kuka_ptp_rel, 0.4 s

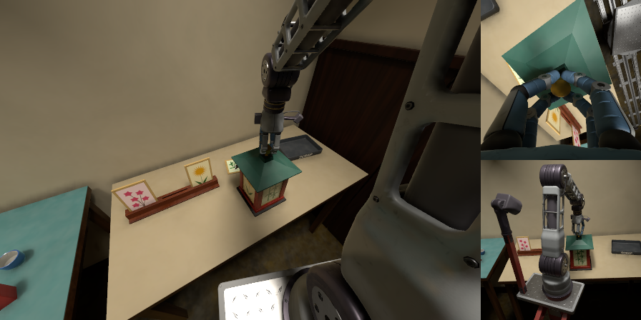R joints -1 11 121 0 48 -169, 706 11 1042, 1 0 -100, -99 17 -1, 1, tips 19 -8 145, 18 9 145, -18 9 145, -18 -8 146. Torso joints 427. Base. Head -9 43. Camera 286 177 1402, 72 -12 -69, -16 -99 0

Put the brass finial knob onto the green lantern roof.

PTP_REL {A1 -0.03, A2 0.70, A3 0.47, A4 0.01, A5 -1.17, A6 0.01}
GRIP(0.0)
